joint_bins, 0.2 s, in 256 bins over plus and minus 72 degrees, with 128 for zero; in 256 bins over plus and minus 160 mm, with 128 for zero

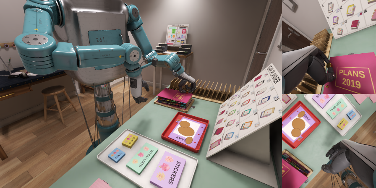R joints 67 26 -86 102 71 -74 154, 389 3 131, -15 77 -62, 12 -61 -79, 30, tips 15 24 125, 21 70 126, 4 69 126. L joints 16 23 -25 102 -10 -92 73, 460 294 52, 0 -1 -100, -66 -76 0, 6, tips 17 -31 106, 18 -60 108, 6 -43 73. Torso joints 388. Base. Camera 794 -447 427, -63 64 -44, 72 69 -2

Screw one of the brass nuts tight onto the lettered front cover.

128 128 128 128 128 128 128 80 128 128 128 128 128 128 128 128 128 128 128 128 128 128 128 128 0 129 125 127 129 130 127 128 128 127 128 128 128 128
